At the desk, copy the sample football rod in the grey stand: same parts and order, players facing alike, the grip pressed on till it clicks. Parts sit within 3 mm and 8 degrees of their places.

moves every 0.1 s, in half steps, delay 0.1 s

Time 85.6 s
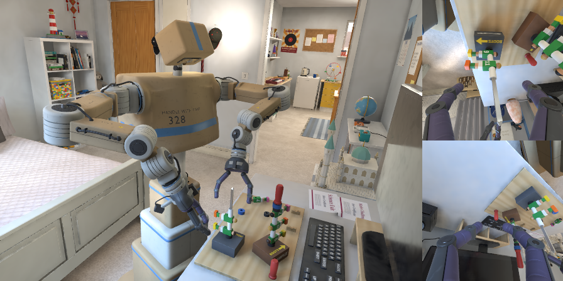C519 R506621410556583507488499599036t500474646i500526647e414550411 L530630466488585449592490461109t500563646i500438647e578547533

L509510513503512490500
L517518517506520484500
L525528524508528480500
L529534531511536477500e504512505
L534540537516544474500e505516504
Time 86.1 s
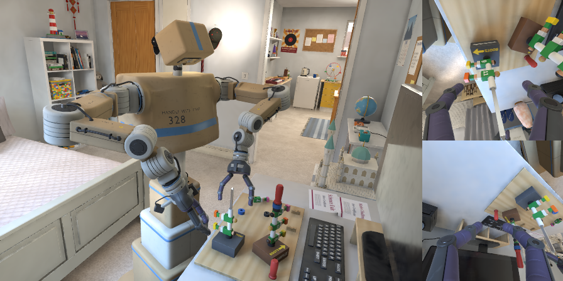C519 R506621410556583507488499599036t500474646i500526647e414550411 L534635469490588454583483448109t500563646i500438647e578546533

L539544544517552473500e502516503
L545546552520558473500e502510503
L548548559523564474500e504514505
L549548565524570475500e504512505
L550548573526572479500e502514503
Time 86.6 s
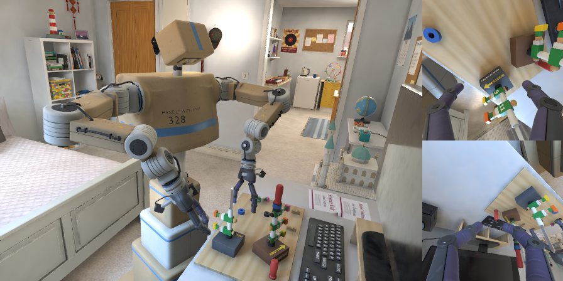C519 R506621410556583507488499599036t500474646i500526647e414549411 L545648481494596474542479412109t500563646i500438647e579550534

L550544577530576483500e502516506
L551540581532578489500e503518508
L548534584531578495500e502516506
L546532588531578502500e501518502
L542524583530574508500e501512504
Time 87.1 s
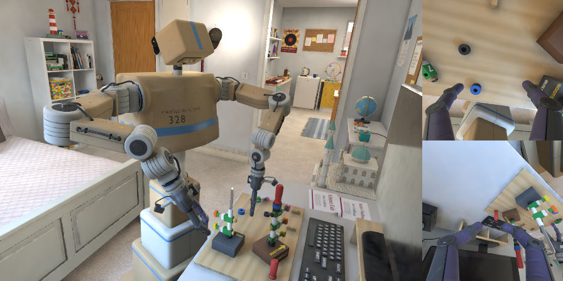C519 R506621410555583507488499599036t500474646i500526647e414549411 L559660503498600504471503404109t500563646i500438647e580555536

L540520582528572512500e502516506
L534514579526568516500e501516504
L529510575526560519500e498514501
L526506570522556521500e500514503
L523502562520548520500e498510501
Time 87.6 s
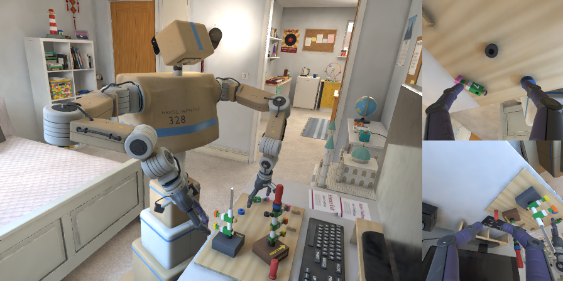C519 R506621410556583507488499599036t500474646i500526647e414550411 L569666525497595530419515444109t500563646i500438647e581558538

L518500556517542520500e498512501
L513498545514534519500e498512501
L510498537512526516500e497510500
L508496529508520514500e498506497
L504496519504514509500e498504497
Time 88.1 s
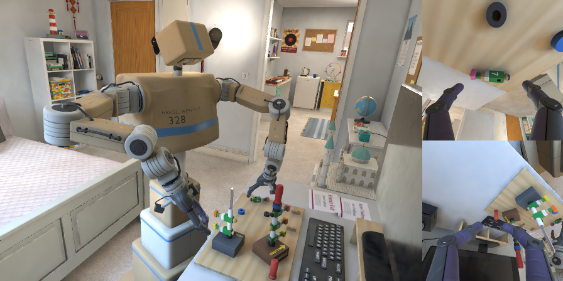C519 R506621410556583507488499599036t500474646i500526647e414550411 L574666539493588546402503481109t500563646i500438647e582561540

L501498512502506503500e498504497
hold
hold
hold
hold
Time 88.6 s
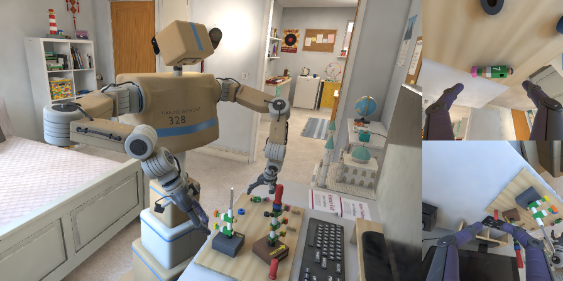C519 R506621410556583507488499599036t500474646i500526647e414550411 L574666541493587548401500485109t500563646i500438647e582561540

L499512506
L499526508
L497534507
L497536507
L499528506500502500500e488534501
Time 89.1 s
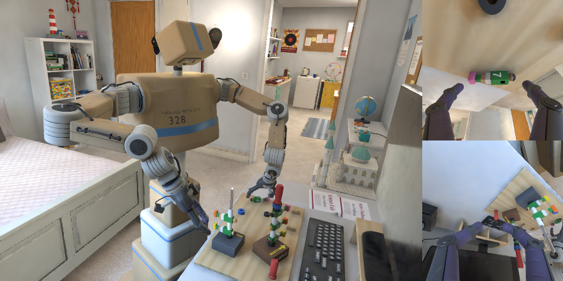C519 R506621410556583507488499599036t500474646i500526647e414550411 L574672542492587548401500485109t500563646i500438647e581565539

L499520506e492528506
L499510506
hold
L498498501
hold
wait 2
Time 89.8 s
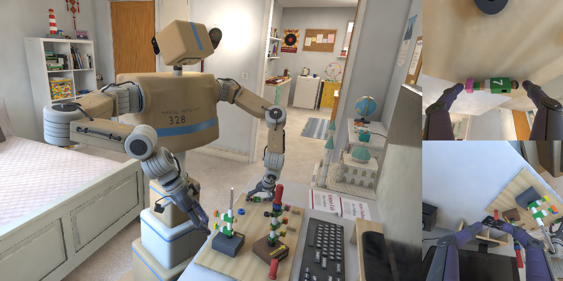C519 R506621410556583507488499599036t500474646i500526647e414550411 L574676542493587548401500486109t500563646i500438647e579570540

Lt500494500i500505500
hold
Li500505500
Li500505500
Lt500499500i500505500
Lt500503500i500505500
Li500506500
Li500506500
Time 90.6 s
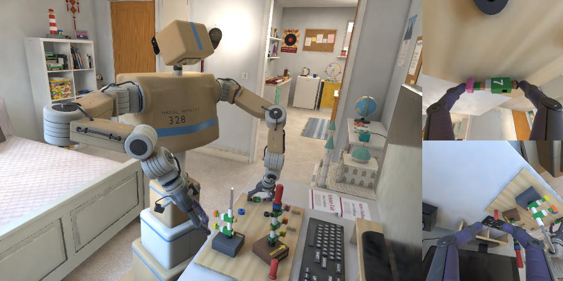C519 R506621410556583507488499599036t500474646i500526647e414550411 L574676542493587548401500486095t500558646i500446646e579570540

Li500506500
Li500501500
Lt500490500i500509500
Lt500482500i500519499
Lt500478500i500528497
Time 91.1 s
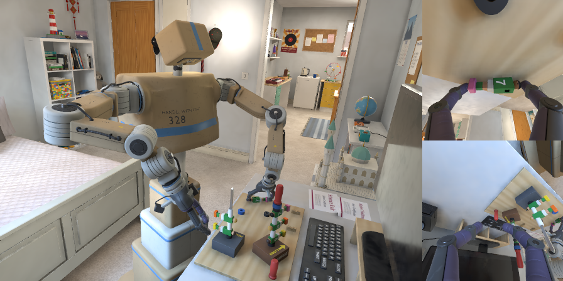C519 R506621410556583507488499599036t500474646i500526647e414550411 L574676542493587548401500486091t500558646i500451646e579570540

hold
L496486505t500480500i500530497
L491466509
L476446515t500479500
L456432524
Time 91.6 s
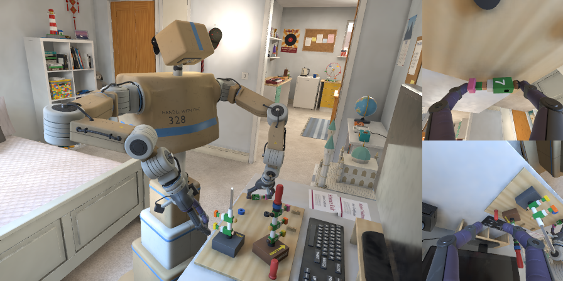C519 R506621410556583507488499599036t500474646i500526647e414550411 L572671543493587548401500486089t500557646i500452646e581568541

L440422526500496500500
L434416521500488500500
L433416513501478502500e513442511
L431416507502470503500e509444506
L430416499502464503500e510454510
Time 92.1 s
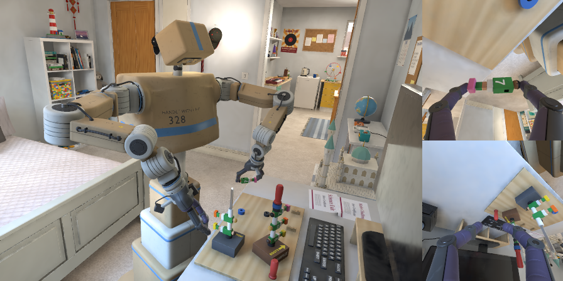C519 R506621410556583507488499599036t500474646i500526647e414550411 L556650548489588546403500475089t500557646i500452646e587554547

L429416490502458503500e508456514
L432418480502452503500e501448512
L433420472502446503500e501450514
L434424463502442503500
L438430458501440504500
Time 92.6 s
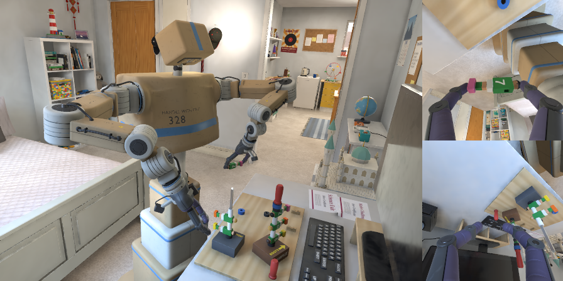C519 R506621410556583507488499599036t500474646i500526647e414550411 L537629542470588537422500437089t500557646i500452646e589540551

L445436454500438503500
L449442450501438502500
L454446447501440502500
L459452443500440503500
L464458440500440503500
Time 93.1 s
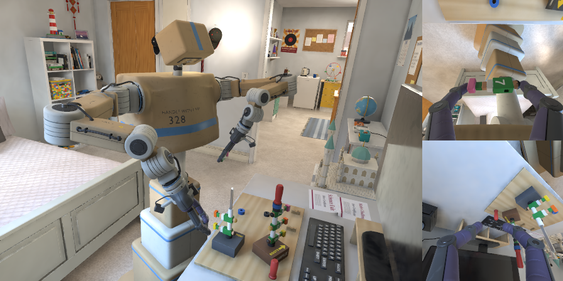C519 R506621410556583507488499599036t500474646i500526647e414550411 L522612526454588513473500404089t500557646i500452646e590535556

L467460437500440503500
L473466438500442503500
L474470433498438501500
L480474428498438501500
L485476424498440501500
